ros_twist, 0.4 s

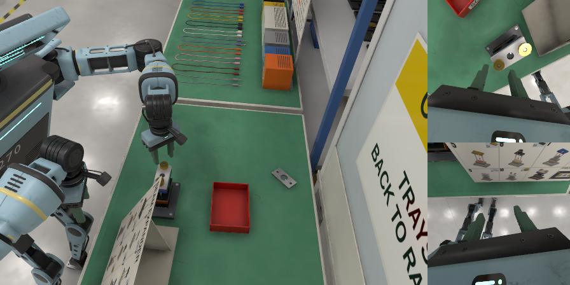R 394 -117 234, 0 0 -100, 43 -90 0, 64. L 500 158 192, 0 0 -100, -55 -84 0, 44. Base. Camera 874 -534 1041, -20 68 -71, 95 32 4

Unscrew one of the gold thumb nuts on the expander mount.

right_twist: {linear: {x: 0.026, y: 0.022, z: 0.025}, angular: {x: 0.00, y: 0.01, z: -0.97}}
right_gripper: {position: 0.044}
left_twist: {linear: {x: 0.000, y: 0.000, z: 0.000}, angular: {x: 0.00, y: 0.00, z: 0.00}}
left_gripper: {position: 0.044}
cmd_vel: {linear: {x: 0.000, y: 0.000}, angular: {z: 0.000}}
